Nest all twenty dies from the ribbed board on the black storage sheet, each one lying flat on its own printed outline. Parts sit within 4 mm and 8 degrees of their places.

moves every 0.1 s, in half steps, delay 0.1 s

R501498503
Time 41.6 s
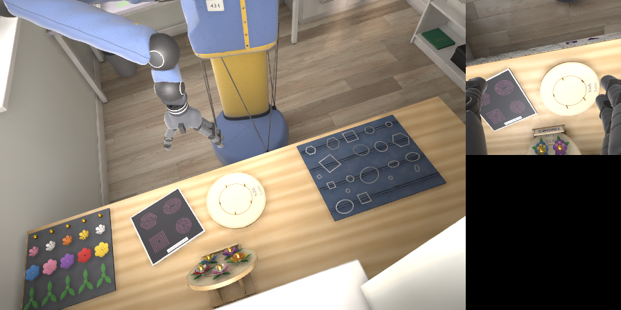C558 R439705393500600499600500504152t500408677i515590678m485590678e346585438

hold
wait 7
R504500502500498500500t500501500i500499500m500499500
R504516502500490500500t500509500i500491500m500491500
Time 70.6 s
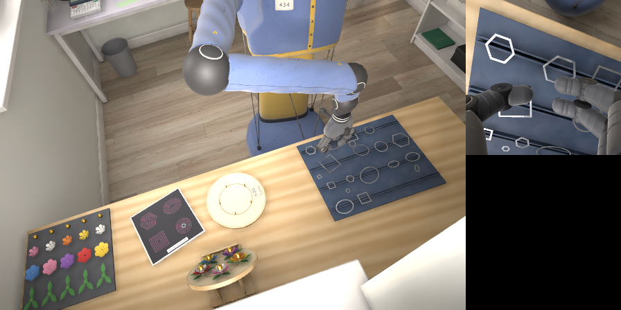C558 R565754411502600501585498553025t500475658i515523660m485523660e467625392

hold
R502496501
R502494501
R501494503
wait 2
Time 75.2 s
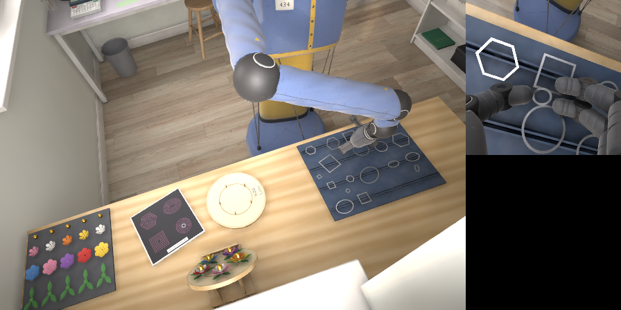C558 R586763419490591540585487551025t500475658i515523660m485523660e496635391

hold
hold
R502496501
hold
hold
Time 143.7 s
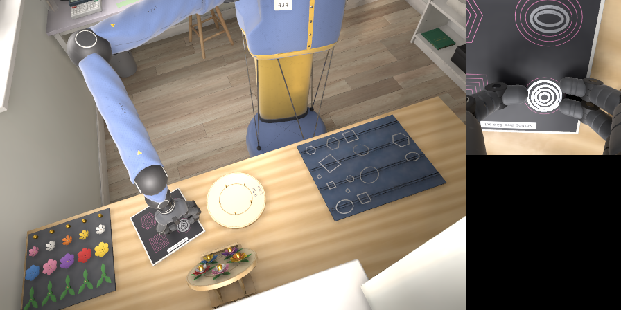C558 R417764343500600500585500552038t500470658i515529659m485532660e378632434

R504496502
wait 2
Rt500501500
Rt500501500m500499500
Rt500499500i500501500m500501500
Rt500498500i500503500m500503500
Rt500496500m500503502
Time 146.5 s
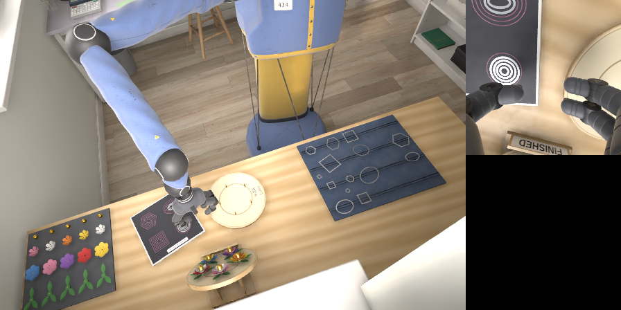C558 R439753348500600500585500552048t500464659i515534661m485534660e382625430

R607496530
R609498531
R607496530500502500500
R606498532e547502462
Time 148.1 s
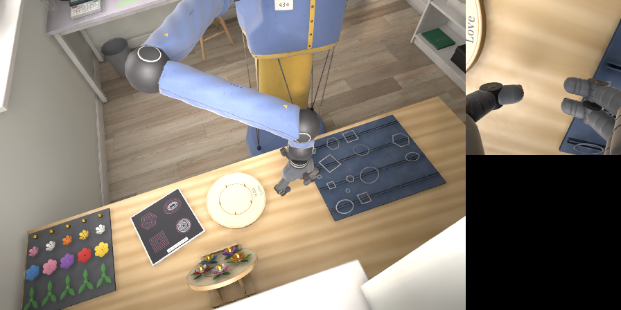C558 R528754371500600500587500549048t500464659i515534661m485534660e432627399

R607498530e587510475
R609500531e588510478
R607500530e591512481
R606500532501502498500e590514485
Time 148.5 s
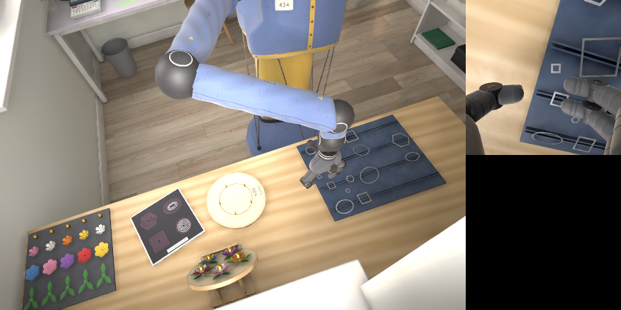C558 R553754377500600500588500548048t500464659i515534661m485534660e456629393

R609498531
R605498529e601492494
R607500530498502499500e609474500
R607498530e606486503
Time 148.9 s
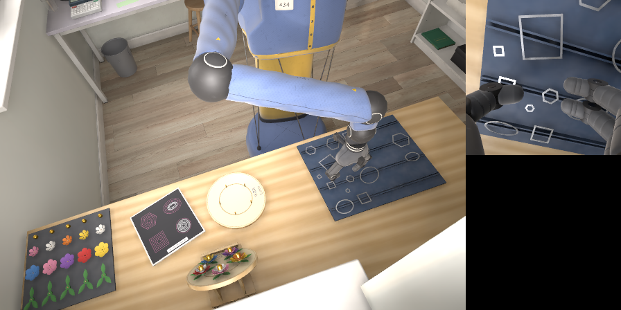C558 R573755383500600501588499547048t500464659i515534661m485534660e472629391

R607498530e599508504
R604500531e595514507
R606500532
R609500531500502500500
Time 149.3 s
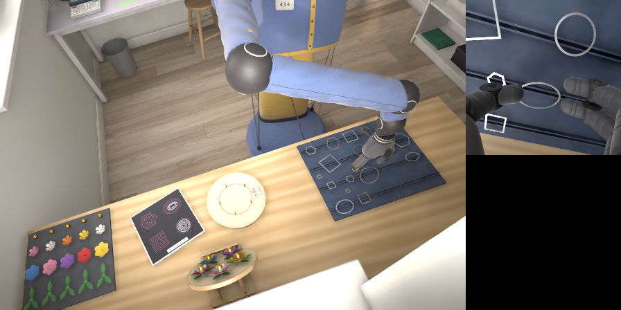C558 R598755389500600501589499546048t500464659i515534661m485534660e501628392

R607500530
R607500530e597514523
R599504528e593516526
R591506527498502499500e585518526
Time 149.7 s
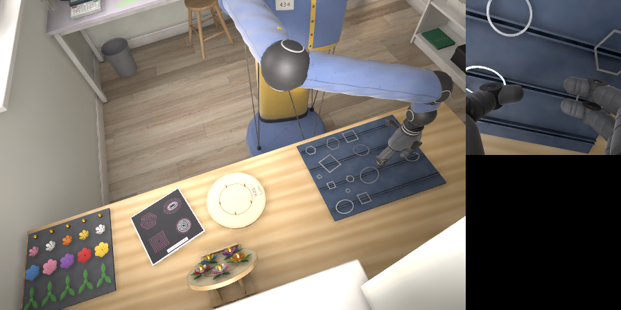C558 R618755394500600501589500545048t500464659i515534661m485534660e517631396

R574510522e568518524
R556512516
R535514511499500497500
R516516507
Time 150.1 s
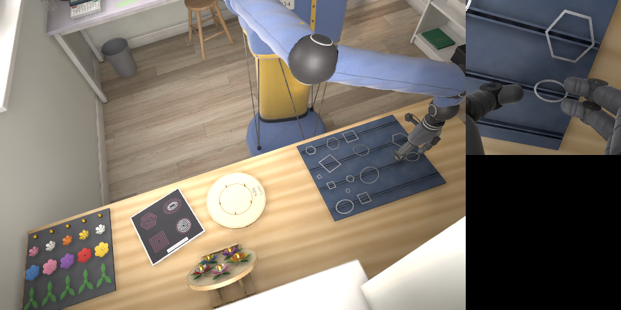C558 R636758399500600501589500545048t500464659i515534661m485534660e534635401

R504510502
hold
hold
hold
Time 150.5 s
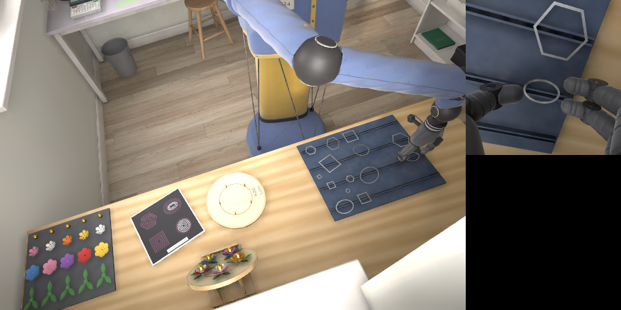C558 R637760399501600501589499545048t500464659i515534661m485534660e535636401

hold
hold
R497498503
R496498505
hold
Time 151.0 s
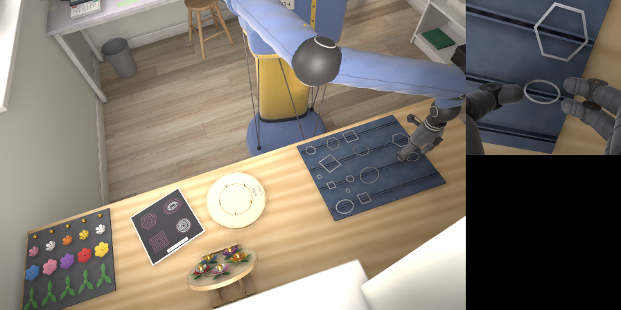C558 R637760399501600501589499545048t500464659i515534661m485534660e534636401

hold
hold
R499506502
R499512502
R499512502
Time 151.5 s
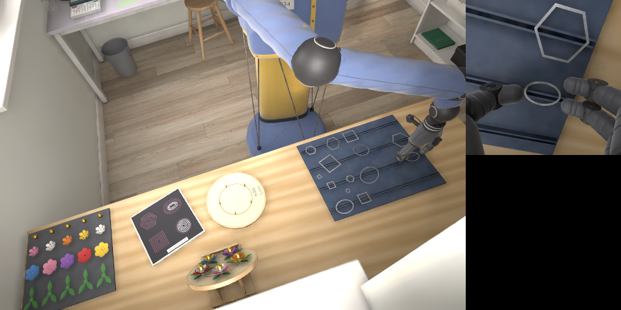C558 R637762399501600501589499545048t500464659i515534661m485534660e534637401

R499508502
hold
Rm500501501
Rt500500501
hold
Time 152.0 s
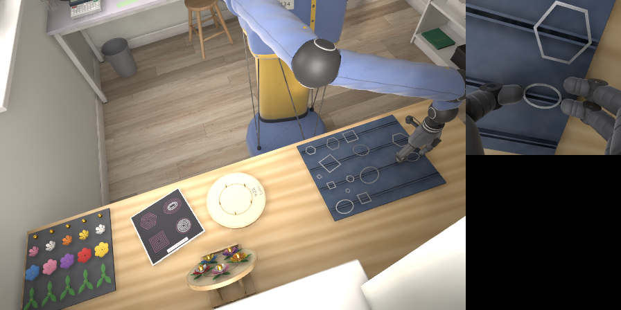C558 R637763399501600500589499545048t500464658i515534661m485534660e534638401

Rt500504501i500496500m500497501
Rt500502500i500499499m500499500
Rt500503499i500498499m500497500
R499502502500502500500t500503499i500497499m500496500
R499500502
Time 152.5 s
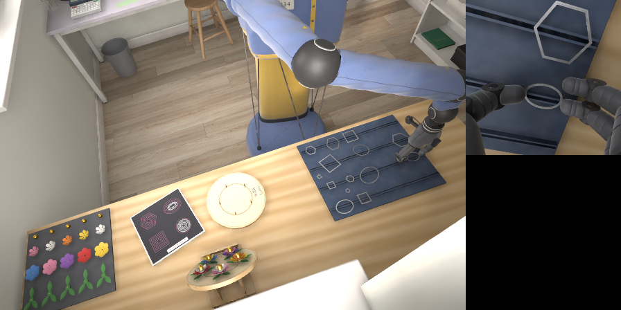C558 R637763399501600500590499544043t500466658i515532660m485533659e534638401

R499490502
R499482502
R499484502
R499490502t500503500i500499500m500495499
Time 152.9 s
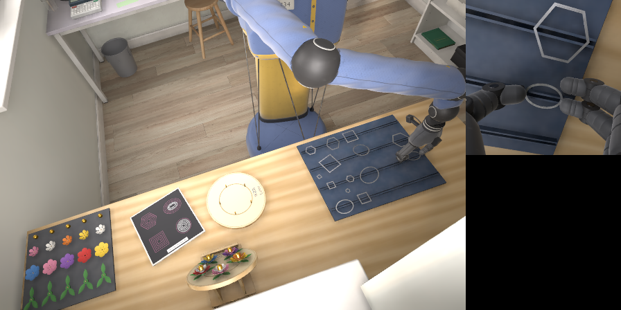C558 R637761399501600500590499544042t500467658i515530659m485533661e534637401

hold
hold
R491488500
R477478498
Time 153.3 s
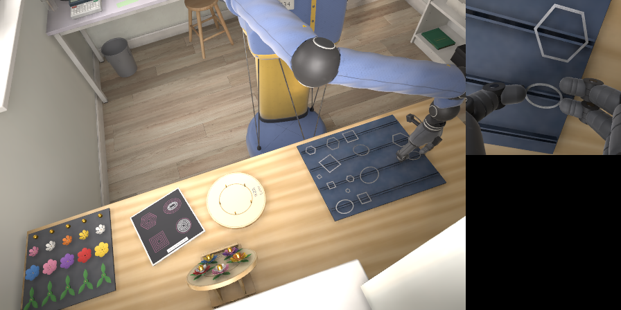C558 R636760399501600501590499544042t500467659i515529659m485533661e533636401

R447476492500498500500i500501500m500496498e449476482
R418480488t500502499
R395486484500496500500
R387490483502496501500
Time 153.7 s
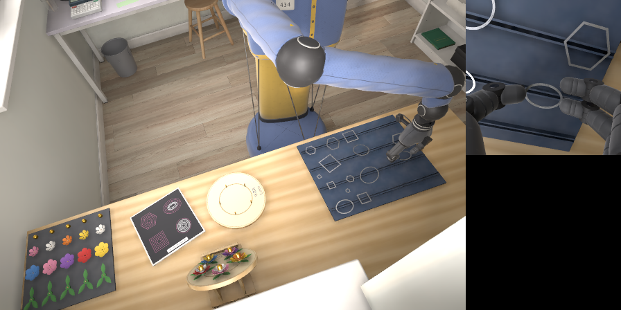C558 R624756397501600500589499545042t500467659i515530659m485533661e523632398

R385494482502496501500t500503499e393486475
R389496484502496501500i500499500
R389496484501496503500m500495499
R390498482501496503500
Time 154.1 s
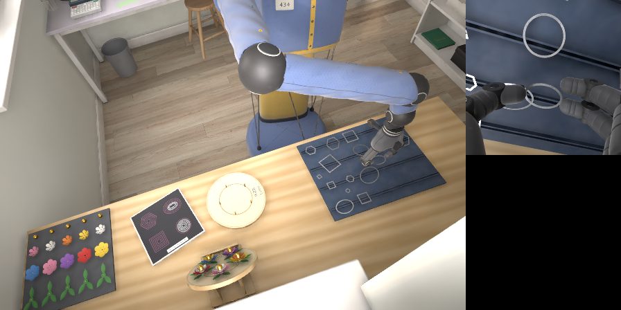C558 R599755394501600500588499548042t500467659i515530659m485533660e500629392

R390496482499496502500e396486493
R387496483500494500500m500496498e398486499
R389496484502494501500i500501500e396488502
R389498484t500502499e401490507
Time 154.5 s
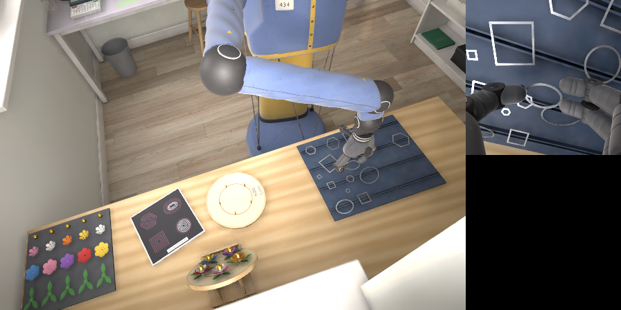C558 R572755389501600500586499552042t500467659i515529659m485533661e472625391

R390496482501496503500
R390494482499494502500m500496499
R387496483t500503499i500499500
R389496484502496501500t500504499e394494523
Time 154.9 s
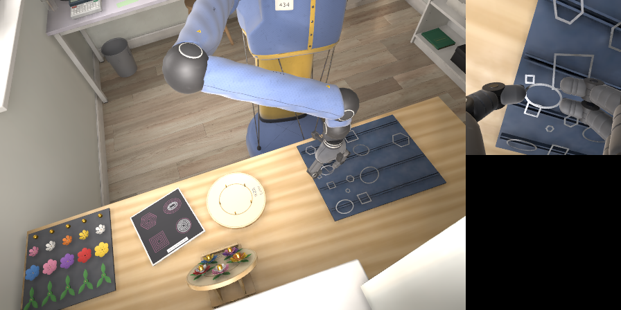C558 R548754385501600500584499554042t500467659i515530660m485533660e449623395

R389496484502496501500m500495499e403490527
R390496482499496502500e406492531
R391496485499496502500t500503499m500495498e404496534
R389496484502494501500t500502499e404496539
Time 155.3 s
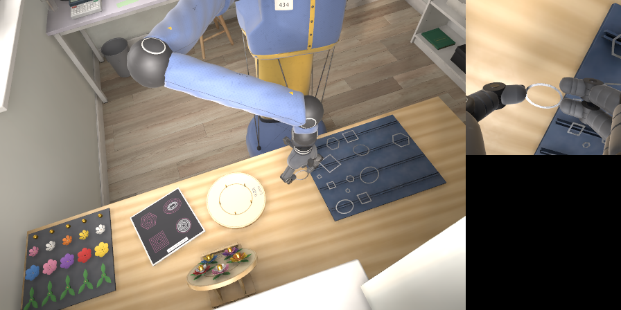C558 R524754382501600500582499557041t500467659i515529659m485533661e428621402

R389496484i500501500m500496498e407496542
R389496484499496502500t500501499e411500544
R387496483499496502500e411500548
R391496485500496500500t500502499e416498551
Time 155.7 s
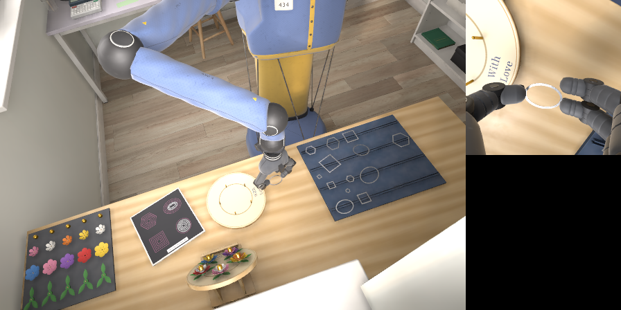C558 R499754378501600501580499560042t500466659i515530659m485532660e408620412

R391498485500496500500t500503499i500499500m500496499
R390496482499494502500t500504499
R387498483e432504551
R390496482499496502500e435502552
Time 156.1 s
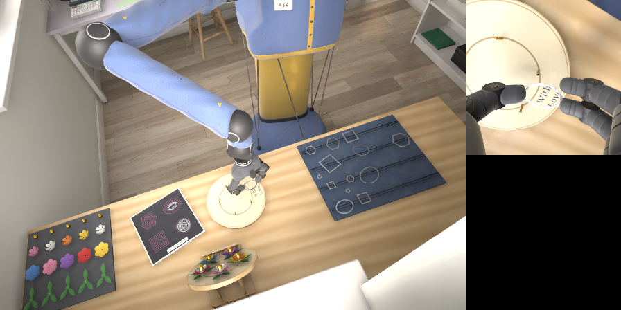C558 R475754374501600501578499563041t500467659i515529659m485533661e391620424

R392496483499496502500t500503499e437504553
R391498485500496500500e442508553
R389498484499496502500t500502499i500501500e439526554
R390496482499496502500e438538556
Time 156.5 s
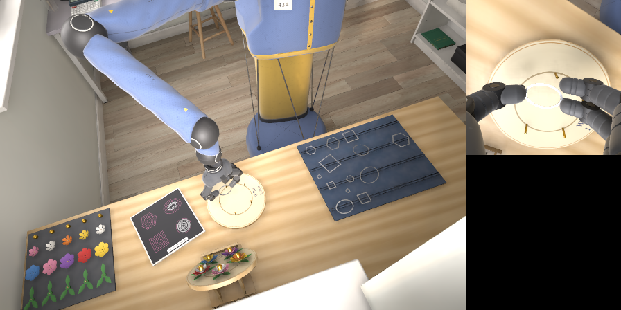C558 R451754370501600501576499565041t500467659i515529659m485533661e377622436

R389498484499496502500
R391500485501494503500
R392504483
R394510482499496502500e472512534
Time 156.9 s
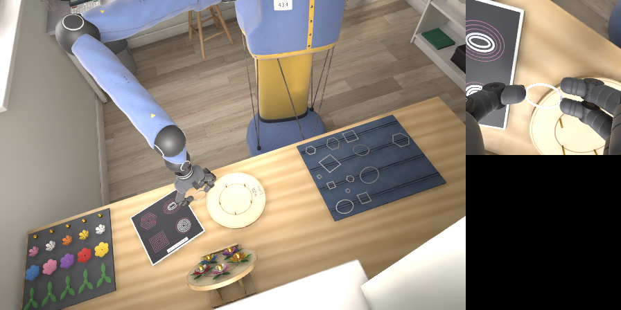C558 R427754367501600501573498568042t500467659i515530659m485533661e368626447

R395516484499496502500e476508531
R407516487499496502500e481516522
R426520489499496502500e480534522
R446526494e485538513
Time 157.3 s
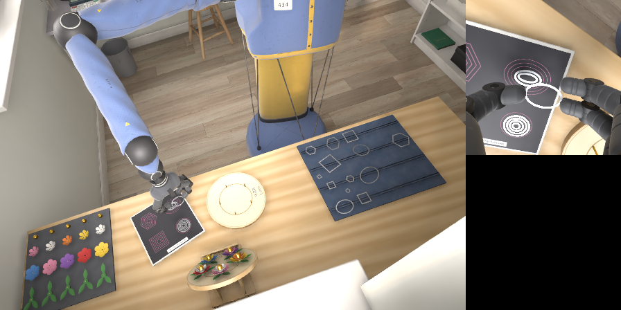C558 R407759363501600501571498570042t500467659i515530659m485533661e363630453

R471526496
R492520499
R502510501
hold
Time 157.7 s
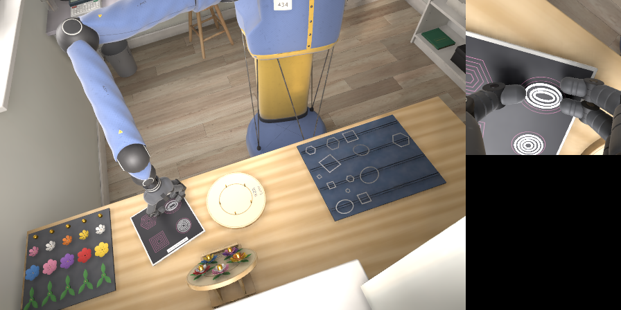C558 R403764363500600501571499570041t500467659i515530659m485532660e362633453

hold
R503496503498500499500
hold
R502494501
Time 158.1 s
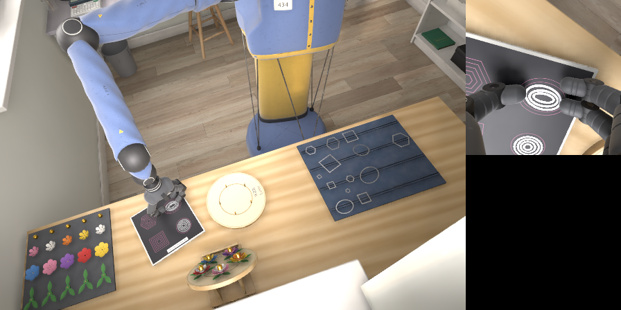C558 R403764363501600501571499570041t500467659i515530659m485532660e362634454

R502490501
R502490501500496500500
R502494501500488500500
R502496501500482500500
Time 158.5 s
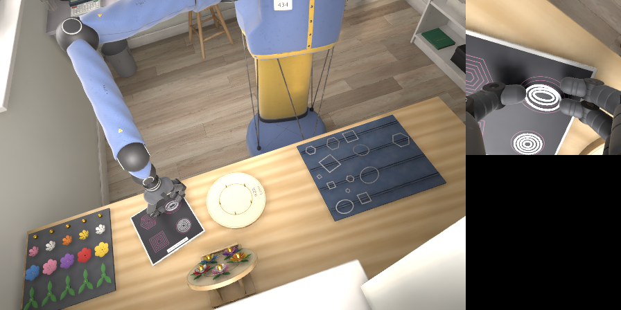C558 R403763363501600501568499573041t500467659i515530659m485532660e362633454

R502496501500482500500
R501496503500486500500
hold
hold
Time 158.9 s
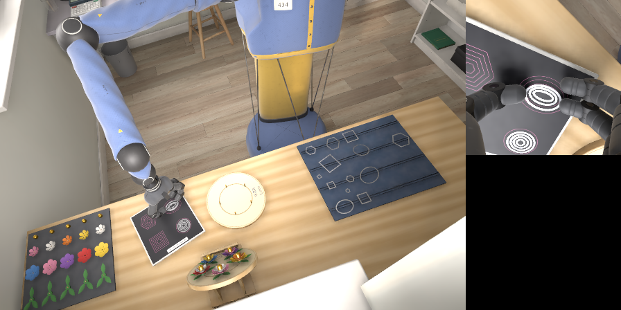C558 R403763363501600501561499579041t500467659i515530659m485532660e362633454

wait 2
R504496502
R504496500
R504494500
hold
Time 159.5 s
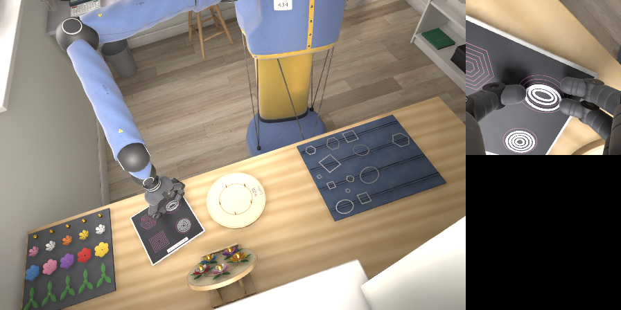C558 R403763362501600501561499579041t500467659i515530659m485532660e362633453

hold
hold
R500502504
R498506505
R498504504
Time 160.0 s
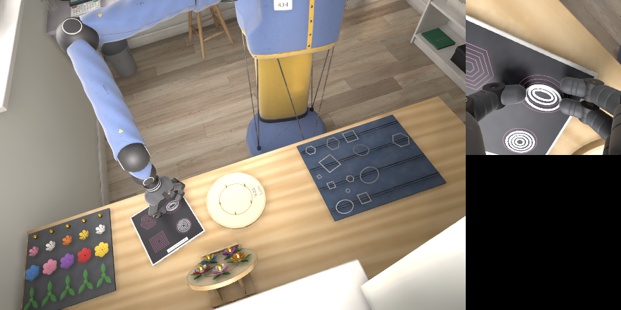C558 R403763363501600501561499579041t500467659i515530659m485532660e362633453

hold
hold
hold
R501498503t500501500m500498499
Rt500501500m500499500
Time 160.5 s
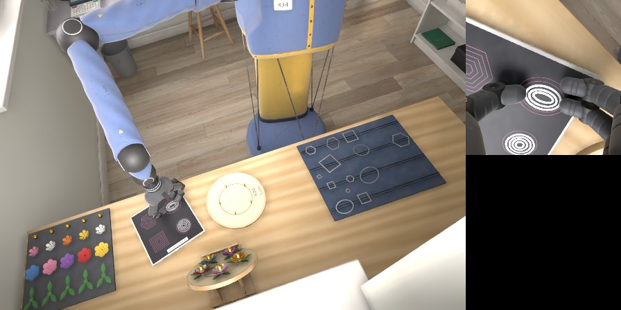C558 R403764363501600501561499579041t500467659i515530659m485532660e362633454

Rt500498500i500502500m500502500
Rt500497500i500503500m500503501
Rt500496500i500504500m500504502
hold
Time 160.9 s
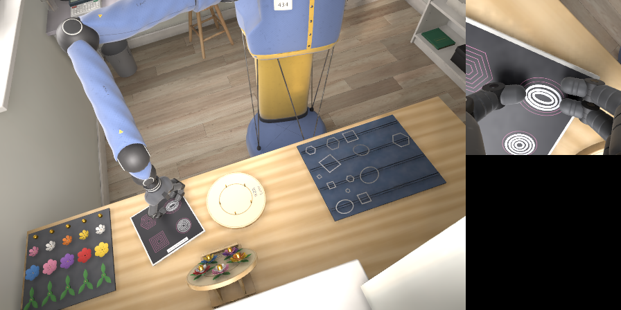C558 R403764363501600501561499579045t500465659i515532660m485533660e362634454

Ri500501500
Rm500504502
hold
Rm500505502
R503492503
R503484503m500506502
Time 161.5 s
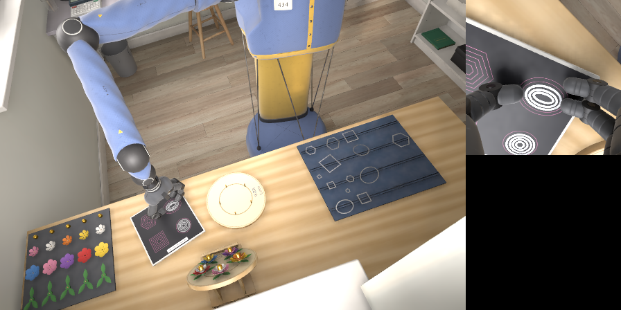C558 R403764363501600501561499579048t500463659i515534660m485534661e362633454

R504484502i500501500m500503501
R502490501m500498498
Rt500501500i500501501m500496498
hold
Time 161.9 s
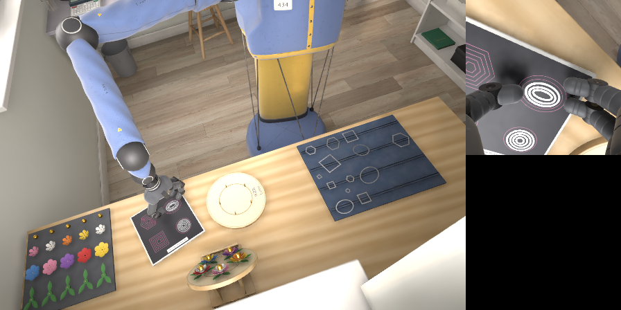C558 R403762363501600501561499579050t500463659i515534660m485537662e362633454

Rm500498499
R502488501t500501500i500499500
R504474502m500499499
R521466507e503488497
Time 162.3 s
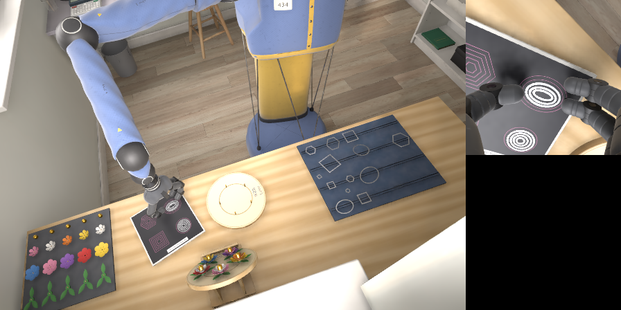C558 R403761363501600501561499579048t500464659i515534660m485535660e361632455

R554468515500504500500e509486489
R585474520500506500500e516490479
R601480523502508501500e523496468
R607484525502510501500e527494464
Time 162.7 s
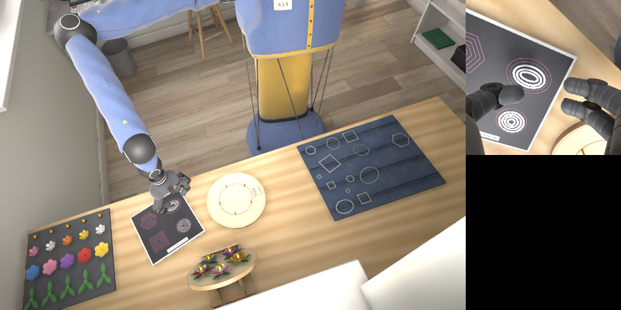C558 R415755365501600500563499578047t500464659i515534660m485534660e364629451

R611486527500510500500e527498464
R611488527501510498500e530498461
R608492528501510498500e534498458
R608496528501510498500e537502455
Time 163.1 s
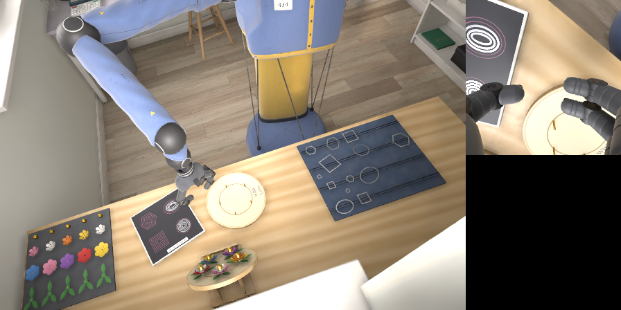C558 R438753371500600501569499573047t500464659i515534660m485534660e370628443

R611496527501510498500e543500451
R607498525503510499500
R611496527501508498500
R611498527501508498500
